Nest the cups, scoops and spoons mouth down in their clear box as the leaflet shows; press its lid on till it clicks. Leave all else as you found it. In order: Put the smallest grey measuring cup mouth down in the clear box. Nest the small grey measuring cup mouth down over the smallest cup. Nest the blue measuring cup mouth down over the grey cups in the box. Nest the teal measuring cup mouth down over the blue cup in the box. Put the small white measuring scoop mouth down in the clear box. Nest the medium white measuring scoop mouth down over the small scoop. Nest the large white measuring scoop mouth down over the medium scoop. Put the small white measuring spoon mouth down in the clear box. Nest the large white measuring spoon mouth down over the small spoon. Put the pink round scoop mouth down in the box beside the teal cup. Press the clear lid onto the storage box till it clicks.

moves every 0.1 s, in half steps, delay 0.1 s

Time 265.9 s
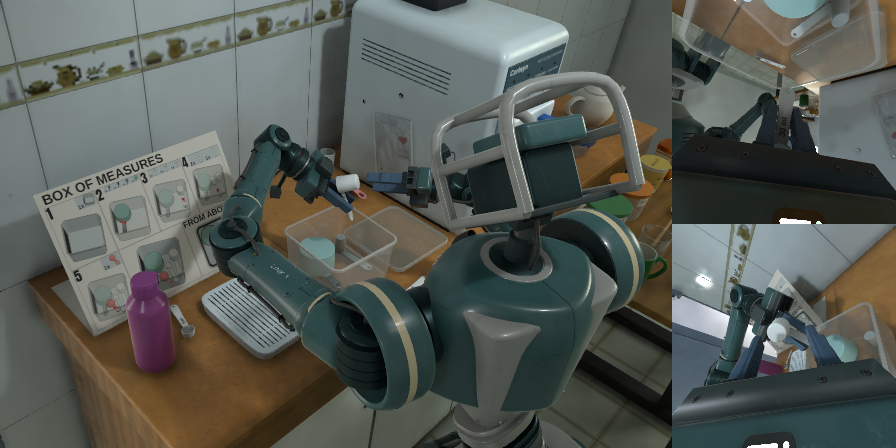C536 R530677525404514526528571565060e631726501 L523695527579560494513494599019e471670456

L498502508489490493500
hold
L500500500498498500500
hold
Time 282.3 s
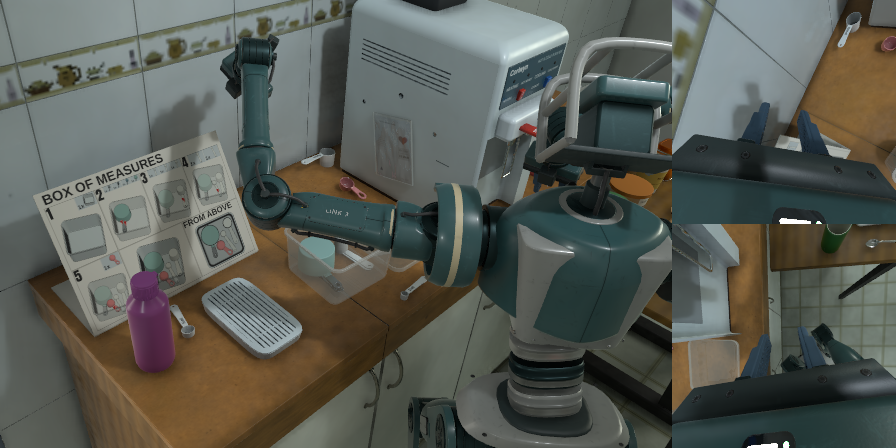C536 R631683533523590536582501443039e690622523 L462656579480573565568559456040e481661478

B529475443
B524479452
B517485466
B507494485
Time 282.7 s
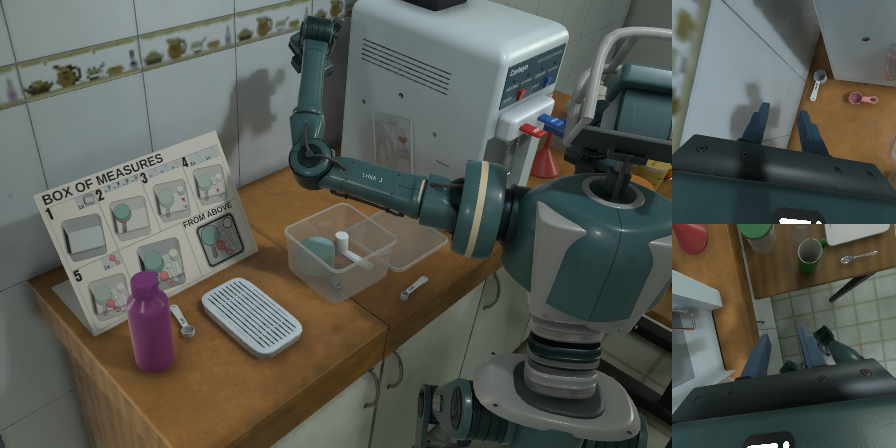C536 R657684541528591531572502430039e715622520 L499656615490573567559559445040e502661516

hold
hold
hold
hold
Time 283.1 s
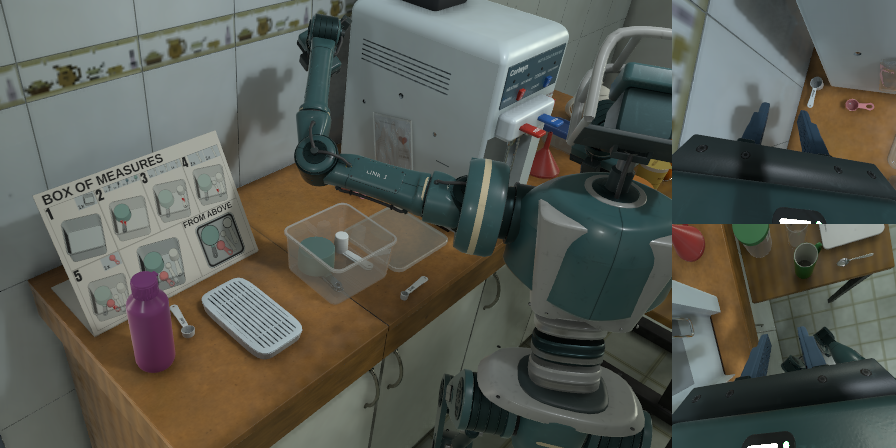C536 R657683540529590531571501430039e716622520 L499656615491573568559559445040e502661517

hold
hold
hold
L499514504499500498503
L498532508497500497500
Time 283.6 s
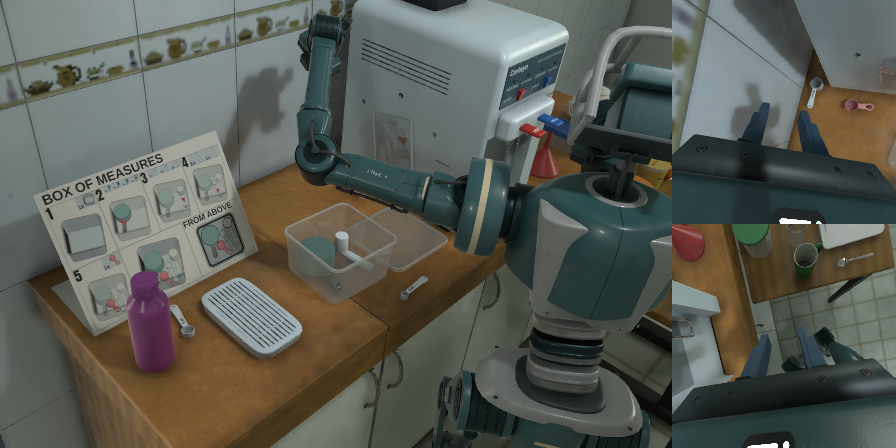C536 R657683540529590531571502430039e715622520 L499657615491573568559559444040e502661516

L496558516493500494500
L497578522490500489500
L496592526490500489500
L495596528490500489500
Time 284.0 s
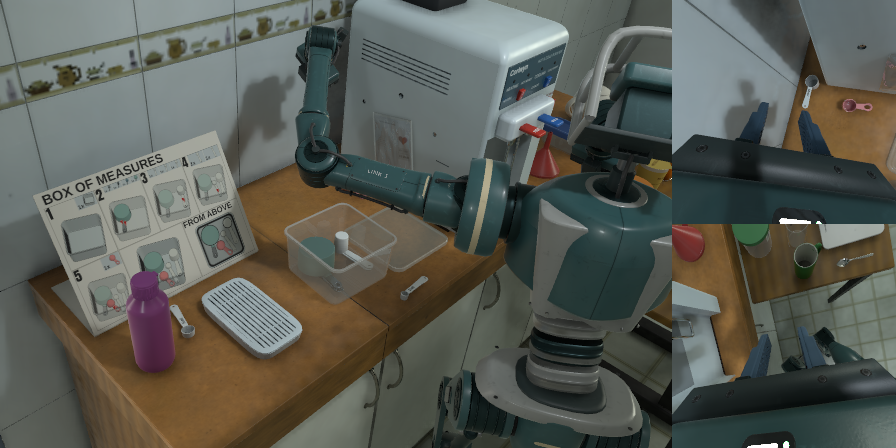C536 R657683540529590531571502430039e716622520 L499668618495577564562553442043e502662516

L495598528488500489500
L495598528488500489500
L495598528488500489500
L496598526489500487500
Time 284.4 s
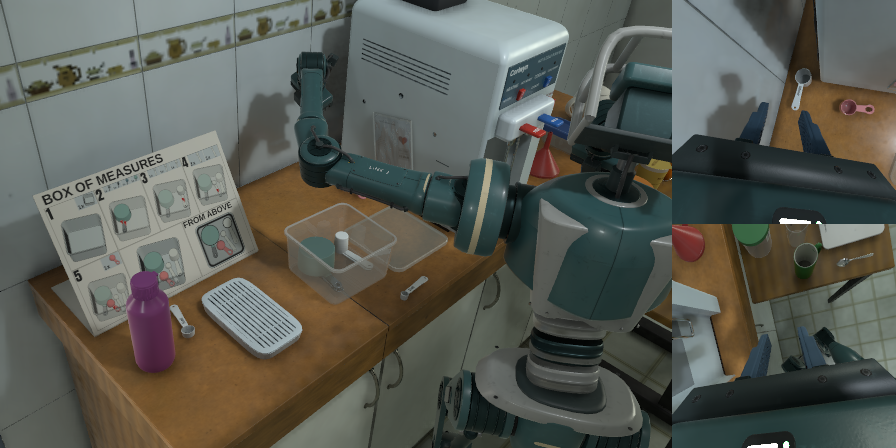C536 R657683540529590531571502430039e716622520 L498690625502582557565542437043e503664520

L496594526490500489500
L496584524492500492500
L498562516494500492500
L498538510495498495500
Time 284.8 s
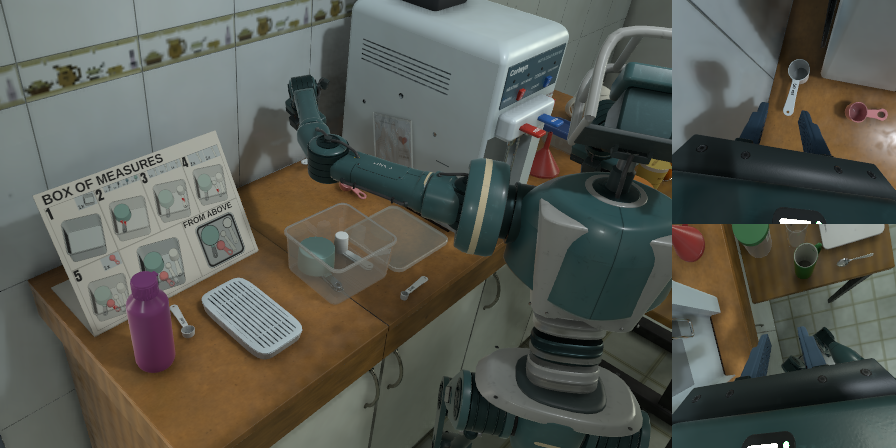C536 R657683540529590531571502430039e716622520 L497713631510587549569530434043e509668530

L499518506
hold
hold
hold
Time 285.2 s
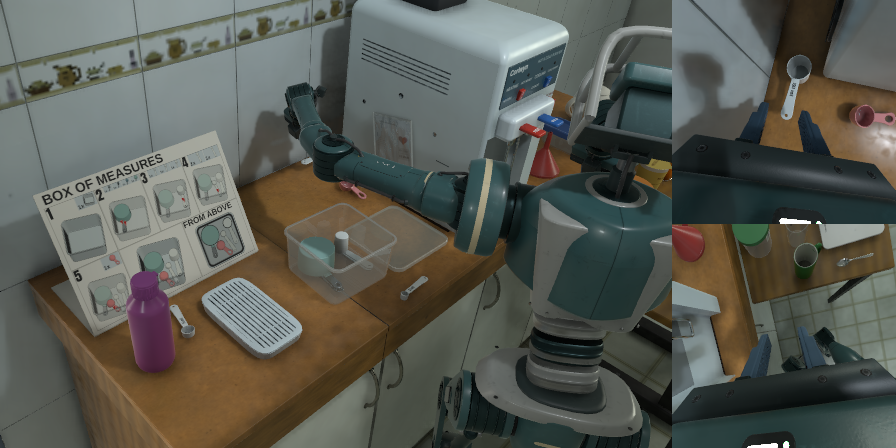C536 R657683540529590531571502430039e716622520 L497717632511587548570528434043e510668532

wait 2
L499498498
L497498497
L498498500
hold
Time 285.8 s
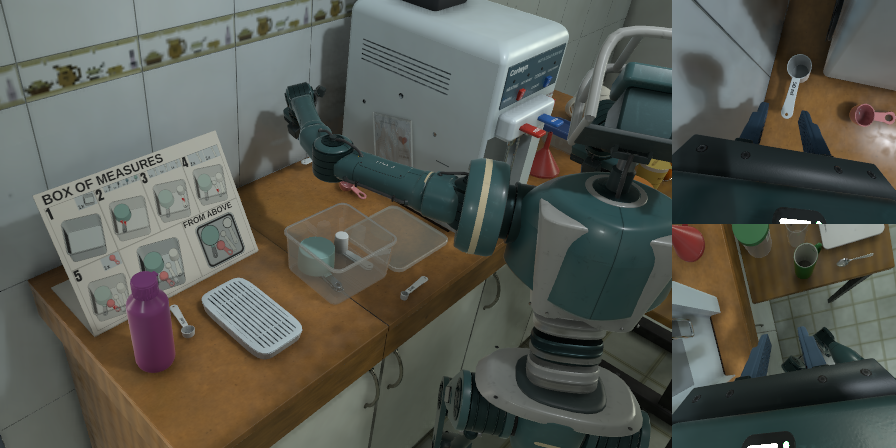C536 R657683540529590531571502430039e716622520 L496716631511587548570528434043e509668532

hold
L501510502500502500500
L504522507
L509538513500504500500
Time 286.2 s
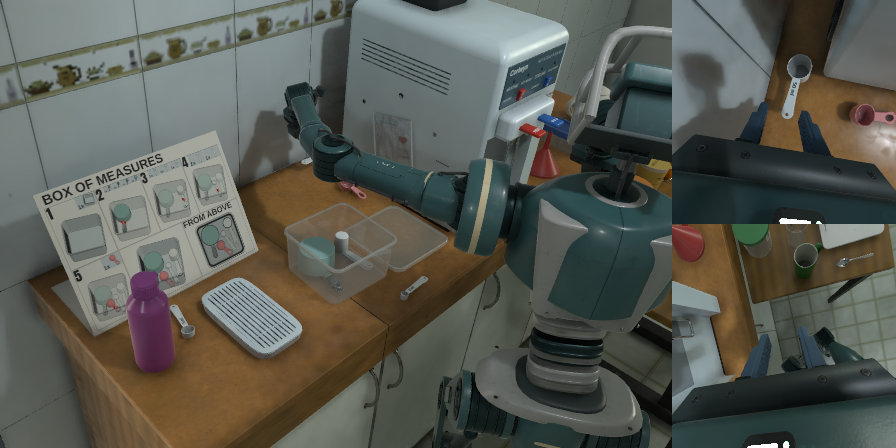C536 R657683540529590531571502430039e716622520 L497718632511587548569528433043e510669533

L513550515500506500500
L510552517
L510548517500502500500
L506538516
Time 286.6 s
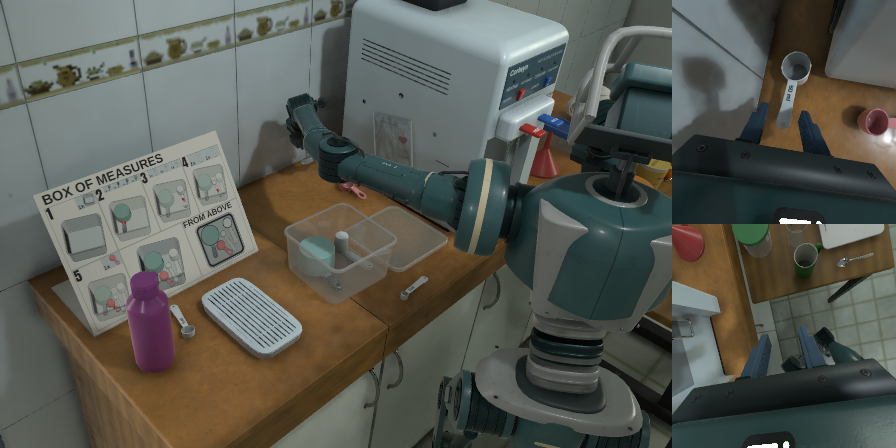C536 R657683540529590531571502430039e716622520 L499728635513587547567527431043e514673538

L504530516
L503520511
L502514507
hold
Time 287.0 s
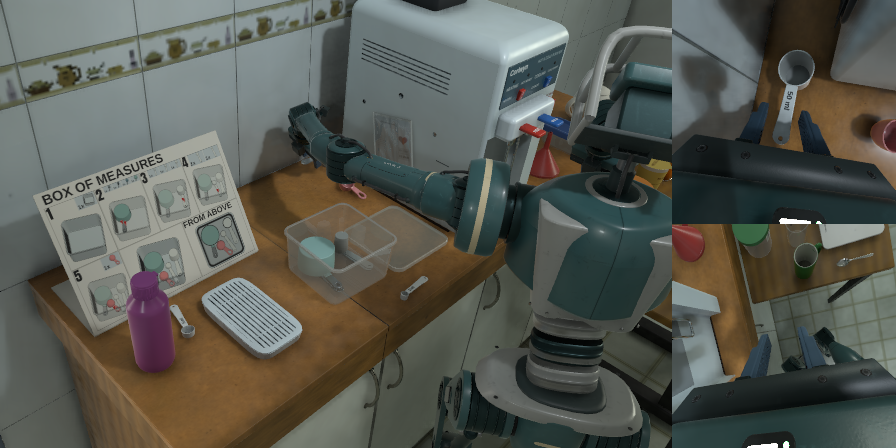C536 R657683540529590531571502430039e716622520 L500734638513587547567527431043e517675541

hold
L500500500
L500500500500500502467
hold
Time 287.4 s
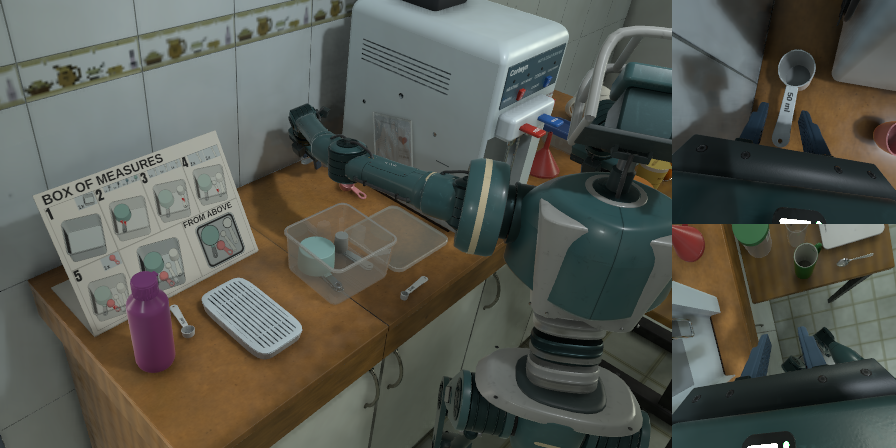C536 R657683540529590531571502430039e716622520 L500735638513587547567527431042e518675542

hold
hold
hold
hold
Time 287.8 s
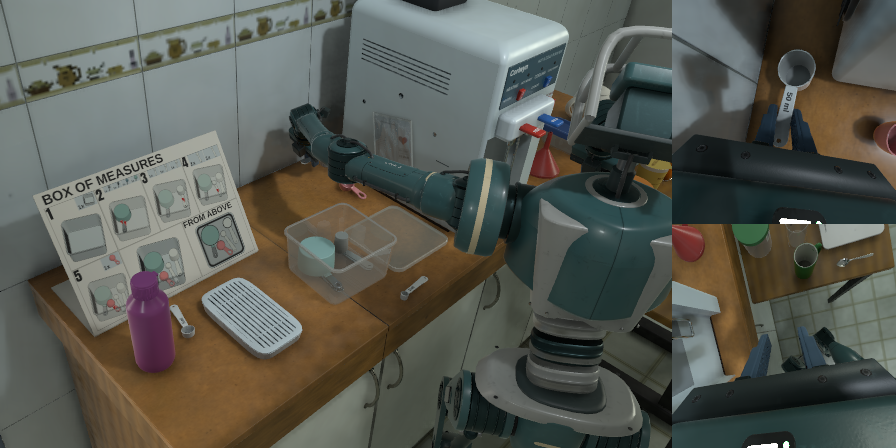C536 R657683540529590531571501430039e716622520 L501735638513587547567528431020e518675542

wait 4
L500494500
L500484500
L499468498
L498452493e484472488
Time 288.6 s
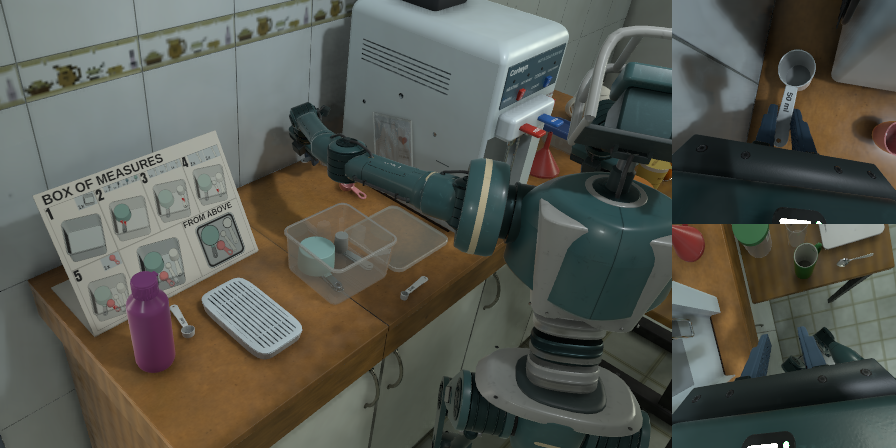C536 R657683540529590531571501430039e716622520 L500732638513587547567528431019e517674541

L494438482500500498500
L488432464
L480432446
L476432432
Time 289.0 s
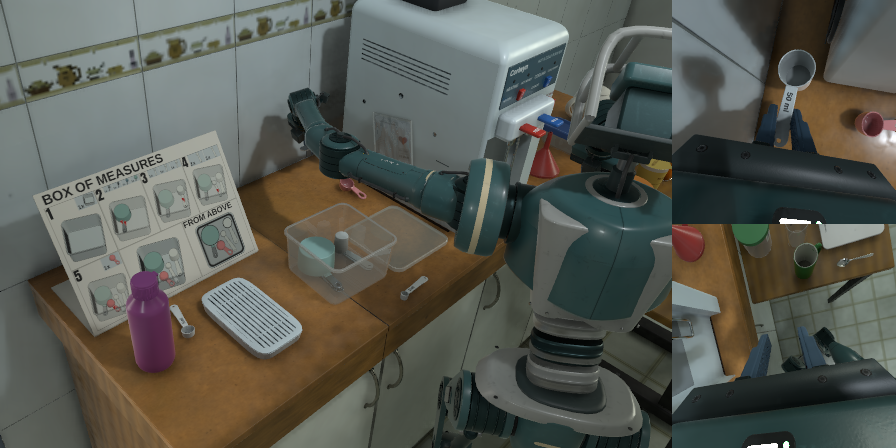C536 R657683540529590531571501430039e716622520 L499720634513587547567528431019e512669535

L483434428499502496500
L497436427498502493500
L518440428494500490500
L542444430491498485500
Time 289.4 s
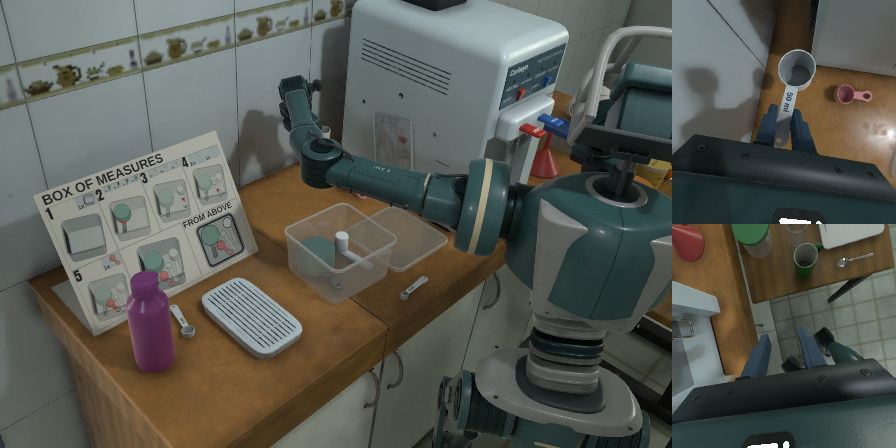C536 R657683540529590531571501430039e716622520 L496704617515587547568525431019e502664515

L559446430492498482500
L565446430491498479500
L567446430491500479500
L567446430491500479500
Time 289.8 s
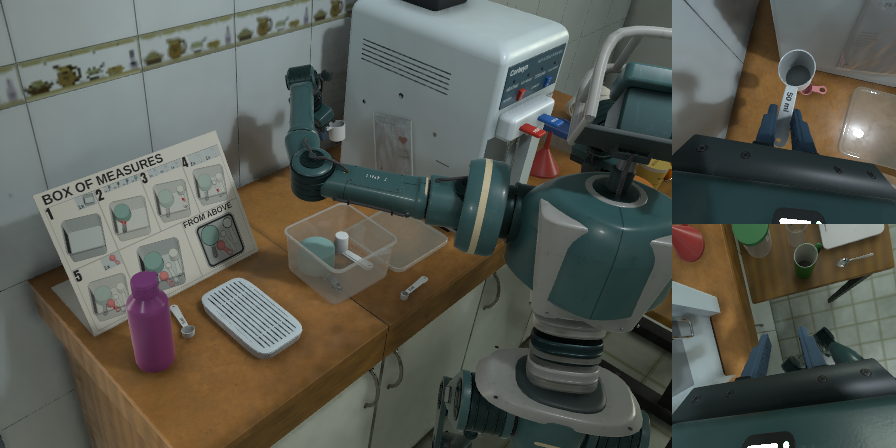C536 R657683540529590531571501430039e716622520 L506693603524587543571514431019e499664506

L569446430489498479500
L569446430489498477500e494506466
L567446430491498479500e497508470
L567446430491500479500e499508471
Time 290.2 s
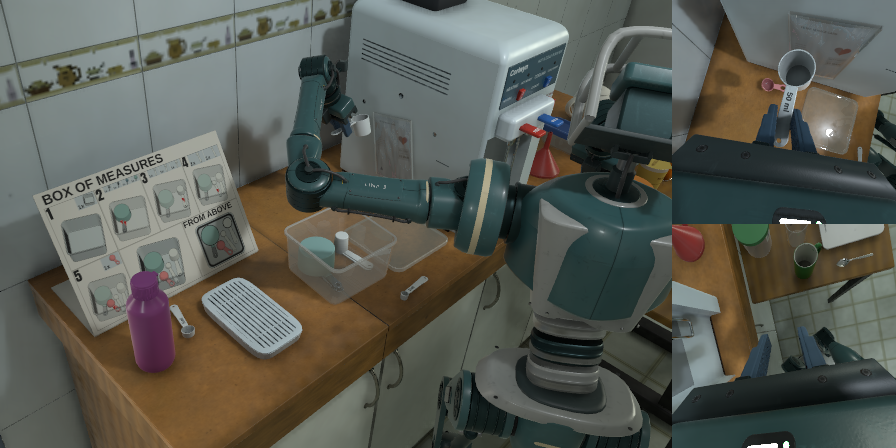C536 R657683540529590531571501430039e716622520 L520682587536586537573499432019e498664497

L569444430491500479500e499508477
L569444430491498479500
L566446432491498479500
L561448435491500479500
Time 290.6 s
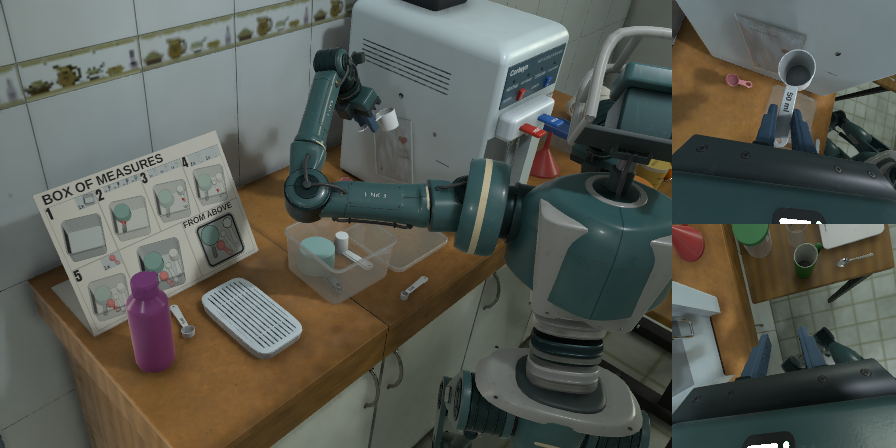C536 R657683540529590531571501430039e716622520 L534670572547582533574484434019e497666491

L550456448492500484500
L536468464495500488500
L522482479498502491500
L508492492
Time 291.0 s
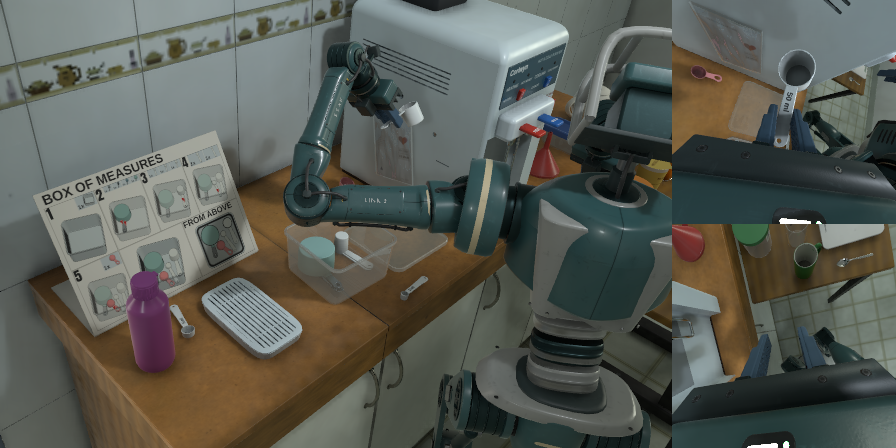C536 R657683540529590531571501430039e716622520 L546661560556578529572472436019e497667488

hold
hold
hold
B497502505
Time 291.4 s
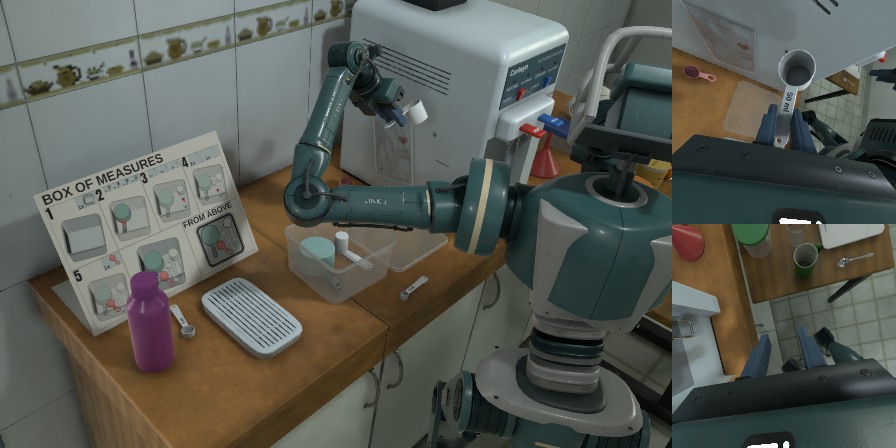C536 R657683540529590531571501430039e716622520 L546660559557577528571471436019e497667488

B491507518
B482514535
B473520550
B469522558
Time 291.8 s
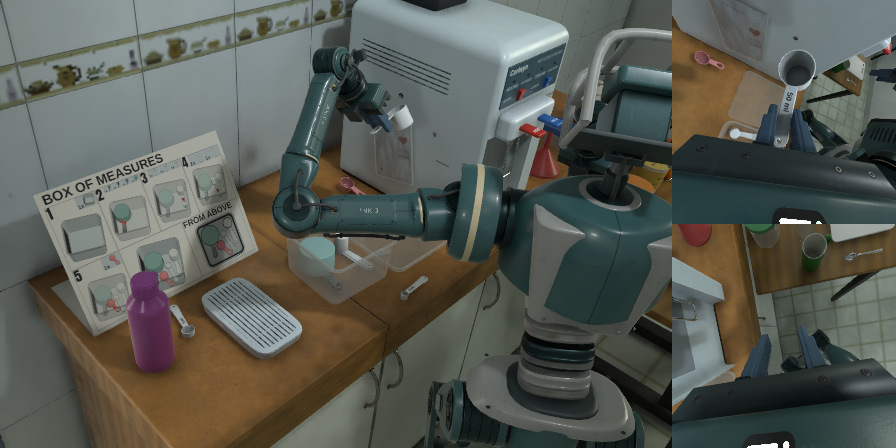C536 R646684538526591533576502435039e709622522 L534660549555577532576471441019e492667478

B469522559
B472520552
B479515539
B489508522
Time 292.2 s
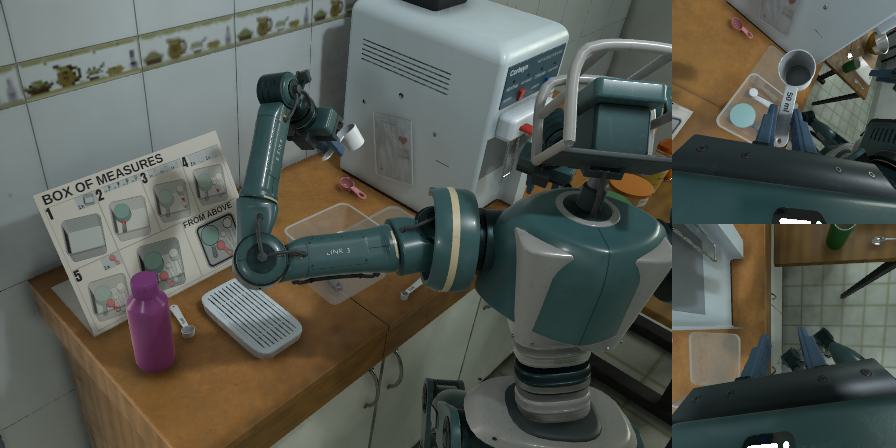C536 R621683529521590537586501449039e685622524 L509660521549577541584471455019e480667443

L505500503498500501500 B496504510
L505500505 B495507515
B489515530
B483523544
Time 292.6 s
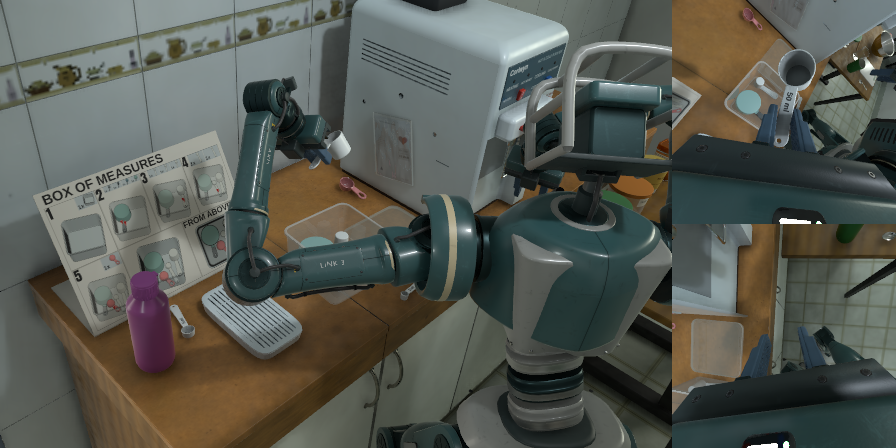C536 R612684526518591539589502455039e674622524 L501660510545578544588471461019e475666427

B479528552
B477529555
B478527552
B483522543
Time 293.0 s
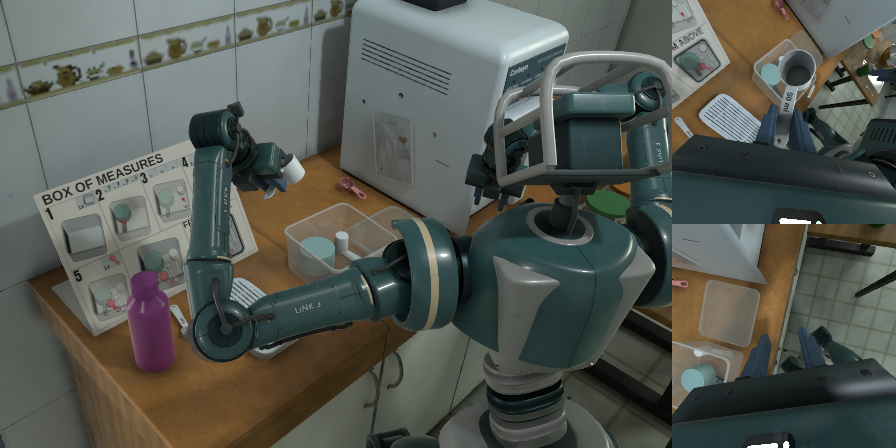C536 R590683516512590541595501468039e654622524 L482660484539577550592471474019e470666403

B488515530
B495507514
B498504508
B497508515
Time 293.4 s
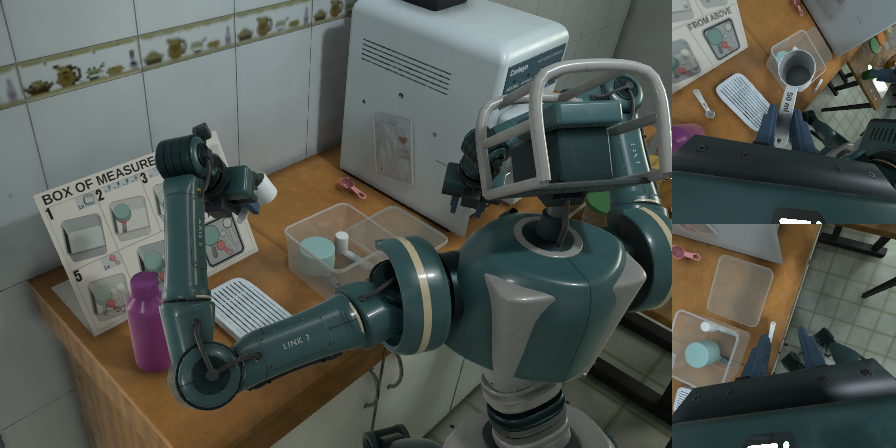C536 R579683510509590542597501476039e640622522 L474660469535577553594471481019e468667384

B493517528
B490524539
B488529546
B487530549
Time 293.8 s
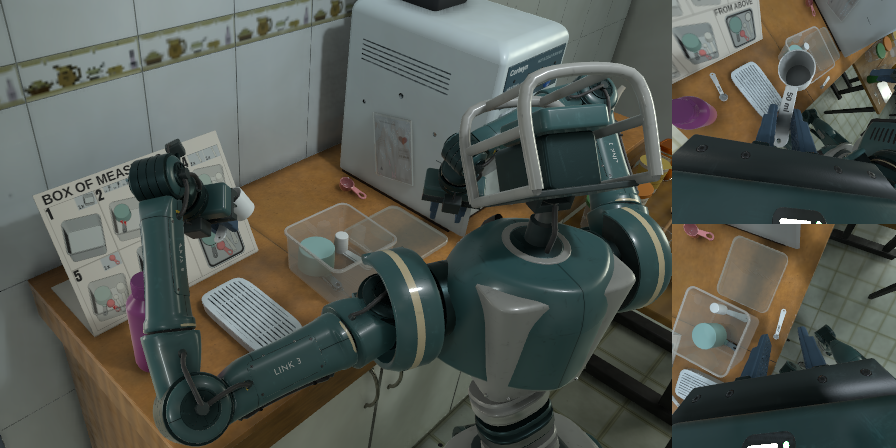C536 R565683503505590542599502485039e627622521 L464660453529578556595471490019e466666371

B487529547
B489526542
B491520534
B494513522
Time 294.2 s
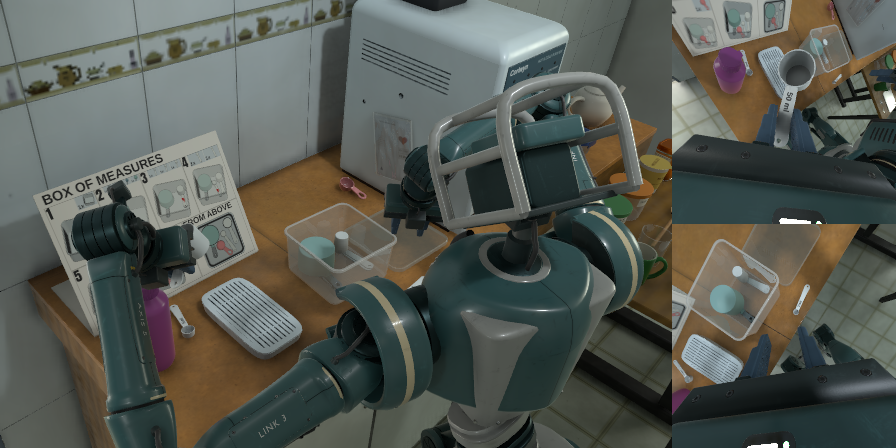C536 R545683489499590543600501499039e604622516 L452660426522577560596471503019e466667344

B498505509
hold
hold
hold
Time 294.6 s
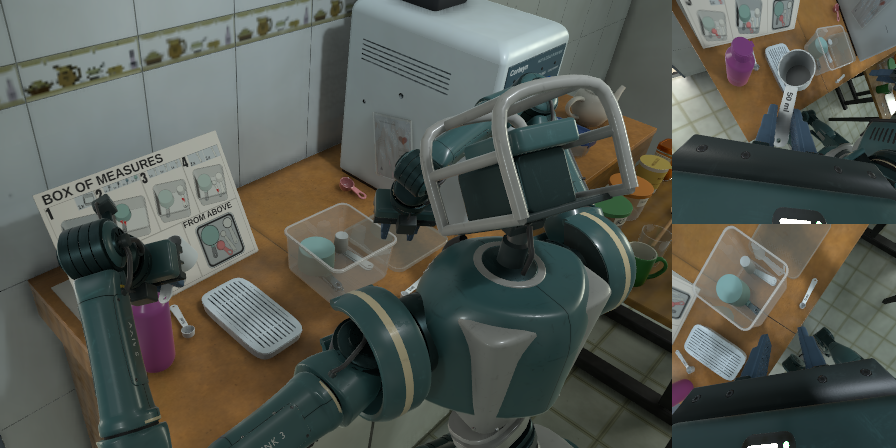C536 R542683487498590543600501501039e597622514 L450660421520578560596471506019e466667336

hold
hold
hold
R494498500497502503532 L506502508501500494500
R483496502492504508500 L513506515501498488500
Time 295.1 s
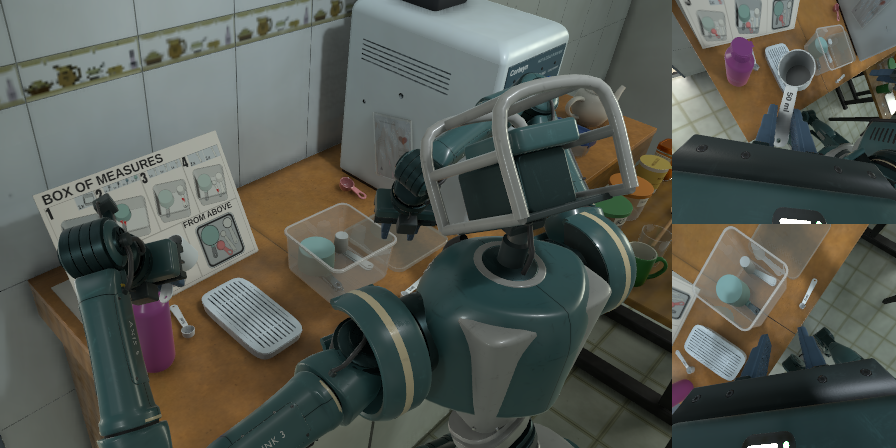C536 R542683487498590543600502501039e597622514 L450660421520578560596471506019e466666337

R470494503485508513500 L522510528501496480500
R462492505479512518500 L530514538503494472500
R453488505476514523500 L534516546504494466500
R450488504475514525500 L536516548505494464500
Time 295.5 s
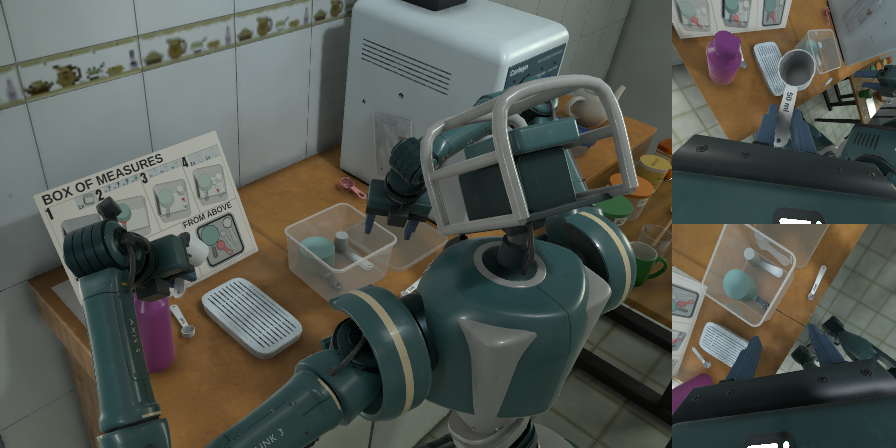C536 R534682487490595531599512493071e599626517 L456663428531572562589454508019e466666337

R450488504475514525500 L537516550505492464500
R452488504475514525500 L536516548505492464500
R449486506475514525500 L537514548505492464500
R449484506473514524500 L535514550505492464500
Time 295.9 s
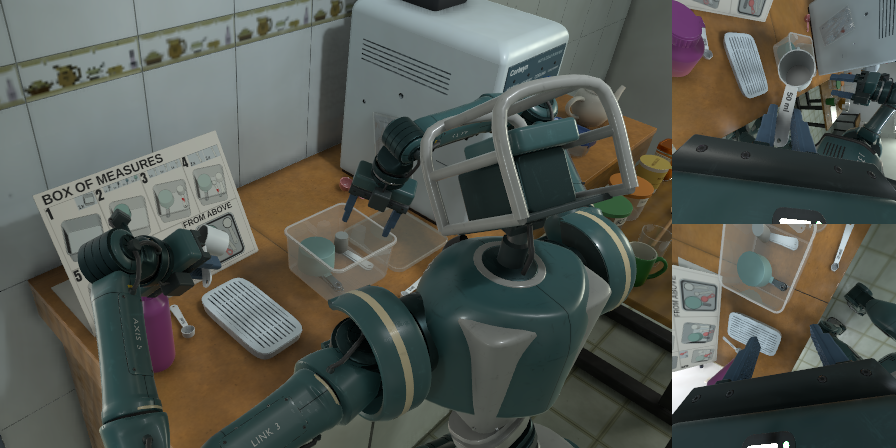C536 R525679488477596516595526481071e601630520 L463666437545561565574434511019e465665338

R449486506473516524500 L535516550505494462500
R449484506475516525500 L535516550505494462500
R449484506475514525500 L533514549505492464500
R449484506475514525500 L534514547504492466500
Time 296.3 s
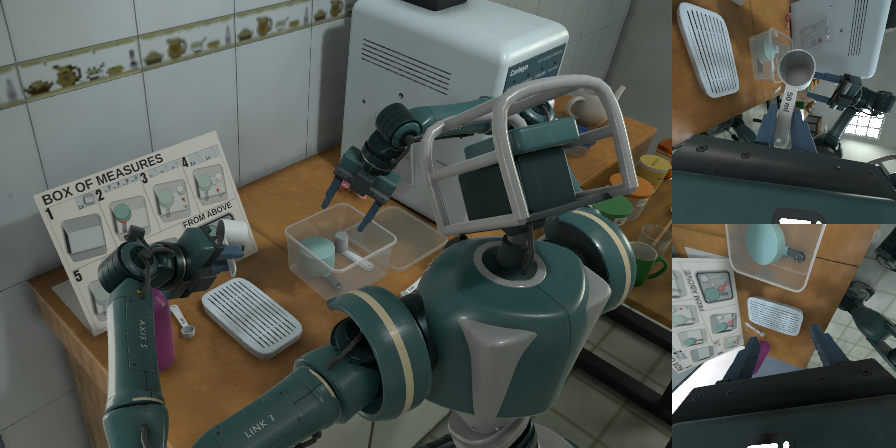C536 R512675489459591499584538462071e601637523 L473670450558542570549413512019e462664341

R449484506475514525500 L534514547505494464500
R449484506475514525500 L533516549505494464500
R451484508475514525500 L531516551505492464500
R457484506476512521500 L531516549505492464500
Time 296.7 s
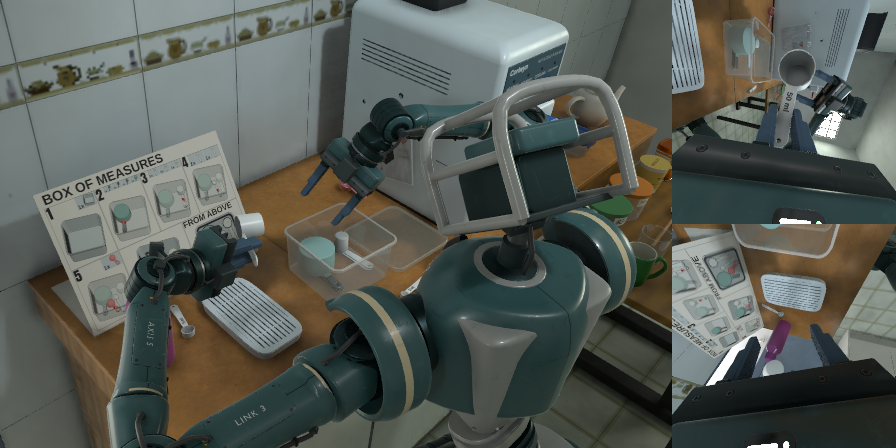C536 R502672490444582489573543447071e601641525 L480673459563525574526404511019e459664344

R466488504482510516500 L533514549505492464500
R477494502489506512500 L532514547505492464500
R489496501 L530514545504494466500
L527514542503494470500
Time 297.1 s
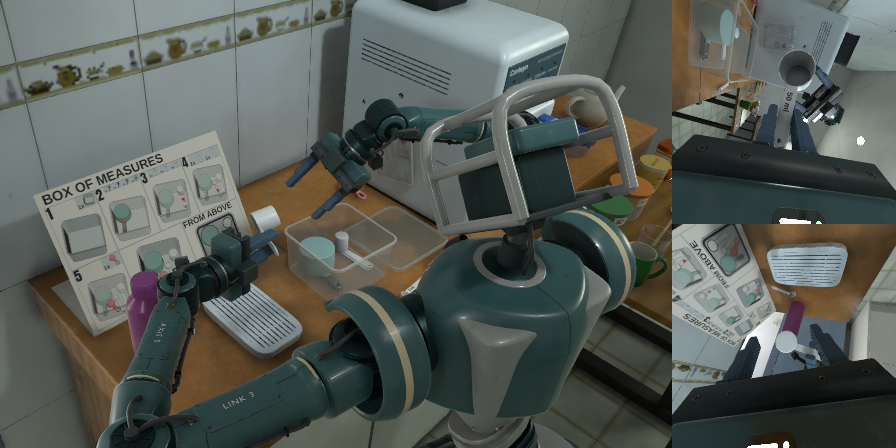C536 R494670491433572483564543436071e600646526 L487676470563505578497400508019e454665352

L519512531501496478500
L512508519501496486500
hold
L501500502500500498500
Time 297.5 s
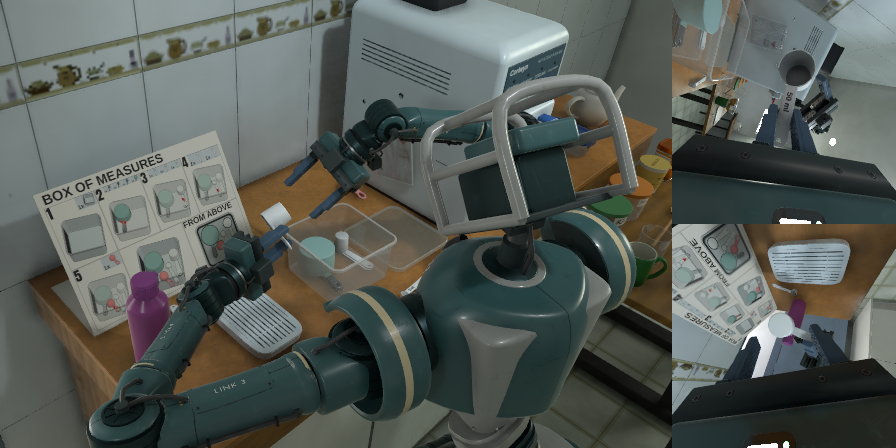C536 R494669491433572482563543436071e600646526 L492678477560492580479402506019e450667360

hold
hold
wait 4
L502500500
hold
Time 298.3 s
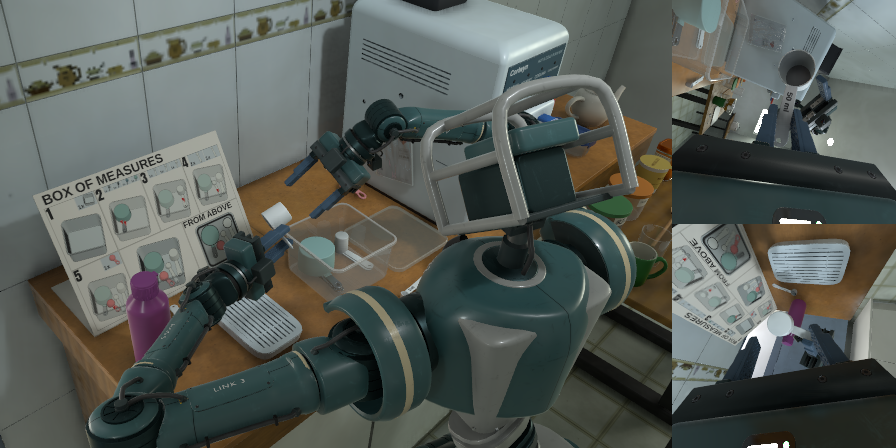C536 R494669491433572482563543436071e600646526 L492678477560492580479403506019e450667360

hold
hold
R494502499501502502500
R487506495503502503500
R477514492505500503500
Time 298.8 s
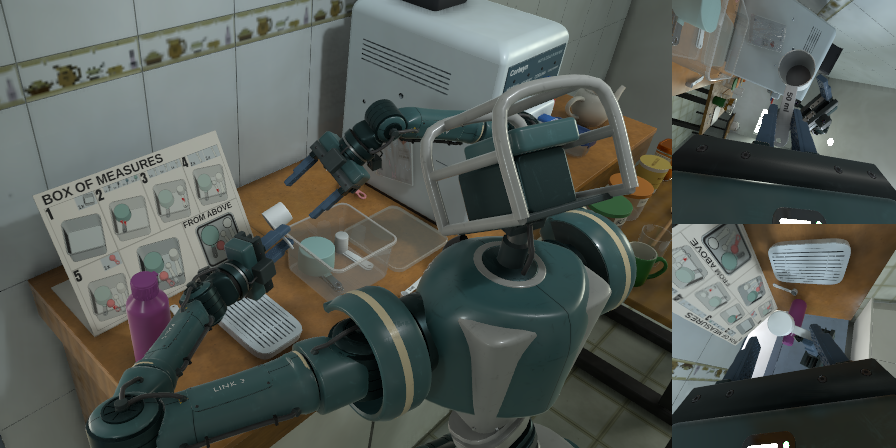C536 R493670491432571484562545436071e599646526 L492678477560492580479403506019e449667360

R469522492505500503500
R467528492503500503500
R469530492
R477522494
